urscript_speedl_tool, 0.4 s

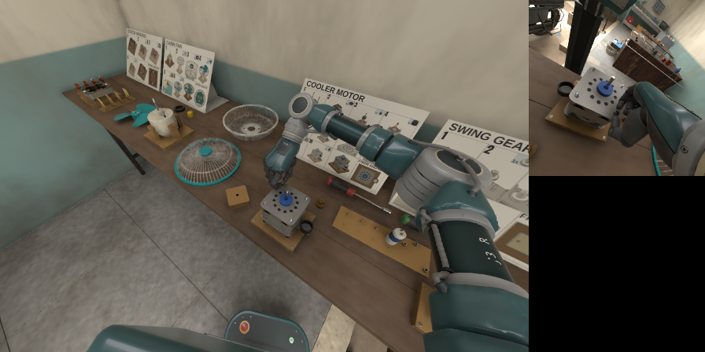R 51 443 341, -1 99 -13, -65 -11 -75, 6, tips 17 32 106, 18 62 107, 6 43 74, -10 41 66, -21 39 59. Base. Camera 561, 0 76 65, 100 0 0

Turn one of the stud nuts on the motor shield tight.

speedl(in_tool([-0.001, 0.000, 0.003, -0.02, 0.00, -2.06]), a=5)
rq_move(238)
set_thumb([0.000, 0.000, 0.000])
set_index([0.000, 0.000, 0.000])
set_middle([0.000, 0.000, 0.000])
set_ring([0.000, 0.000, 0.000])
set_little([0.000, 0.000, 0.000])
set_base([0.000, 0.000, 0.000])
